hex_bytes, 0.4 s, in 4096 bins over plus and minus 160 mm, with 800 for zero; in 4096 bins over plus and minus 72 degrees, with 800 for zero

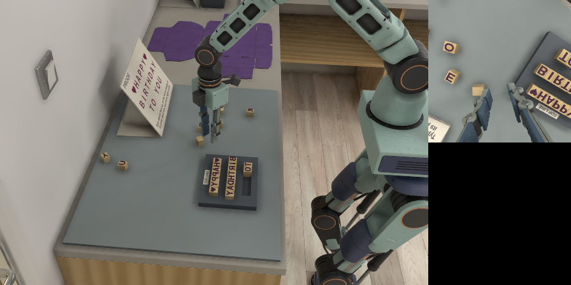R -5 905 1092, 1 100 0, 65 0 -76, 32. Base. Camera 1793, 1 65 76, 100 -1 0

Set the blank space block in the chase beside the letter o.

7C55A98EB7FB7FB97AC43800800800
